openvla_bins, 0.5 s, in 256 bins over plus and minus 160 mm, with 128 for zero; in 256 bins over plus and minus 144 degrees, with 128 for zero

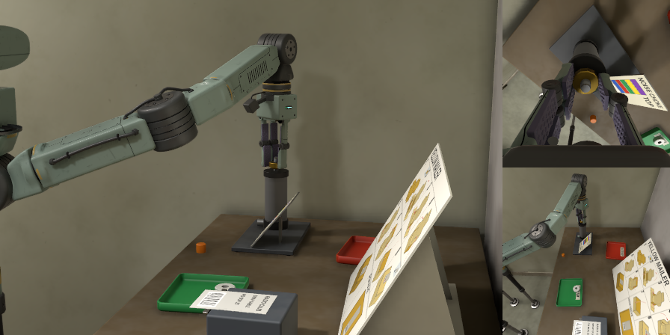R 57 -19 1766, 0 98 19, 59 15 -79, 30. Base. Camera 1313, 0 -98 -19

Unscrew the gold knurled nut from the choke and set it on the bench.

128 131 128 128 126 128 44 128 128 128
